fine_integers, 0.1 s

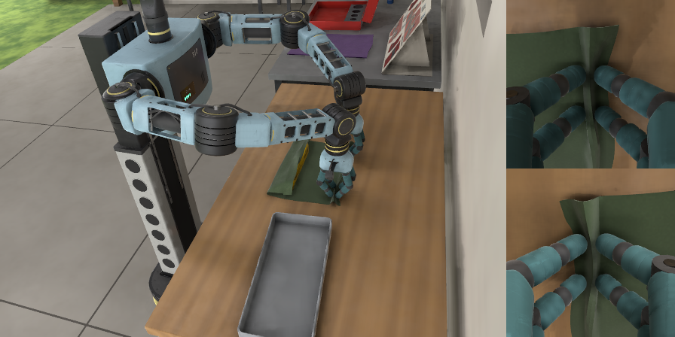R 556 -88 15, 0 0 -100, -100 0 0, 6, tips 18 -10 131, 19 12 131, -19 12 131, -19 -11 131. L 552 88 15, 0 0 -100, 100 0 0, 5, tips 19 10 131, 19 -11 131, -19 -12 131, -19 11 131. Base. Camera 730 -938 797, -34 70 -62, 93 35 -11
55622,-8764,1524,22213,-22211,48,553,1835,-1015,13097,1857,1158,13112,-1857,1153,13096,-1857,-1147,13086,55240,8750,1527,22167,22207,14,512,1852,1012,13104,1857,-1120,13099,-1857,-1173,13104,-1857,1148,13098,0,0,0

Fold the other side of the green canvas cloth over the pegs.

55338,-8739,1251,22210,-22207,1,0,1835,-513,13098,1857,657,13111,-1857,653,13096,-1857,-760,13089,54947,8754,1255,22163,22222,-47,0,1852,506,13104,1857,-619,13099,-1857,-672,13104,-1857,648,13098,-5,-12,-1
